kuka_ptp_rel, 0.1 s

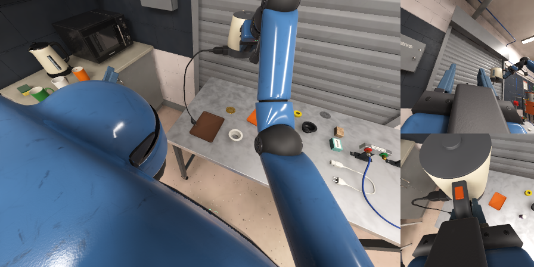R joints -44 78 59 0 -92 0, 624 320 1357, 49 49 -72, 70 -71 -1, 24. L joints 87 41 49 136 -93 -83, 260 779 1227, 69 -8 72, -17 -98 5, 52. Torso joints 693. Base. Head 43 54. Camera 84 50 1609, 42 40 -81, 68 -73 0

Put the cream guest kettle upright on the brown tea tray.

R: PTP_REL {A1 0.43, A2 -1.63, A3 0.87, A4 0.15, A5 1.15, A6 -0.45}
R: GRIP(0.0)
L: PTP_REL {A1 0.81, A2 -0.03, A3 0.46, A4 -0.43, A5 0.25, A6 0.74}
